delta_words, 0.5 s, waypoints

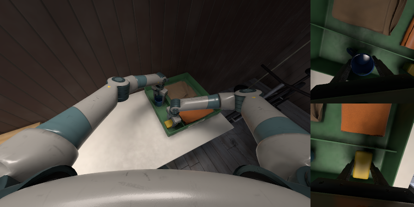R 127 786 358, 0 100 0, 41 0 -91, 60. L 34 755 568, 0 100 0, 79 0 -62, 79. Base. Head 0 54. Camera 814, 0 82 58, 100 0 0

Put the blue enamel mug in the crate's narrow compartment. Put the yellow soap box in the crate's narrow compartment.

R down 4 close 6 L down 5 near 1 close 6 B500500500
